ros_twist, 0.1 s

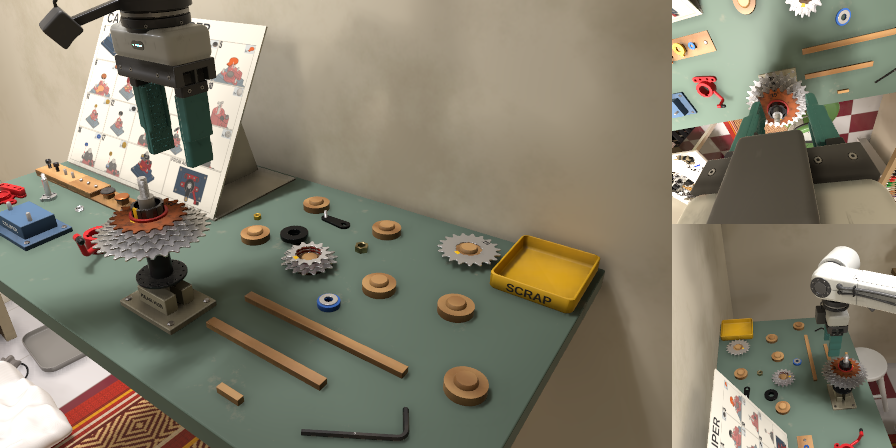R 622 192 194, 0 0 -100, 13 -99 0, 54. Base. Camera 363 -317 395, 60 63 -48, 71 -70 -2

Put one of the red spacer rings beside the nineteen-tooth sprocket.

twist: {linear: {x: -0.095, y: 0.028, z: -0.049}, angular: {x: 0.00, y: -0.08, z: -0.35}}
gripper: {position: 0.054}
cmd_vel: {linear: {x: 0.000, y: 0.000}, angular: {z: 0.00}}
